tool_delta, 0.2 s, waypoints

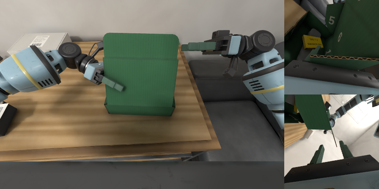R 146 229 343, -100 0 -2, 2 -61 -79, 50. L -71 349 289, 87 33 -37, -12 -59 -80, 70. Base. Head 0 55. Camera 1286, 0 82 57, 100 0 0

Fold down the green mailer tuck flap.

R503512498502498497500 L497500501499500501490 B500500500 E499500
